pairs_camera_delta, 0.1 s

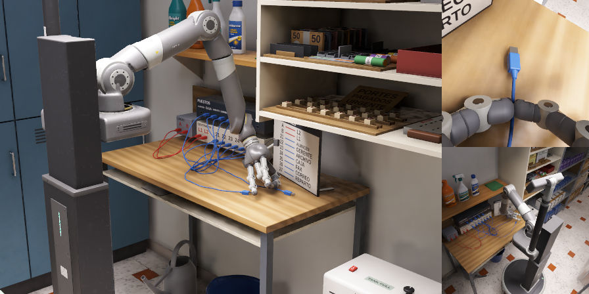R 193 147 2126, 42 85 -32, -52 -6 -85, 0, tips 0 -13 158, 30 102 173, 0 7 160, -30 104 172. Camera 1544, 0 -96 -27

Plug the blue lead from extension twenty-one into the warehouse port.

position x=+0 y=+0 z=+0 grip=+22 thumb thumb_x=+0 thumb_y=-10 thumb_z=+1 index index_x=+0 index_y=+16 index_z=-10 middle middle_x=+0 middle_y=+14 middle_z=+0 ring ring_x=+0 ring_y=+20 ring_z=-14
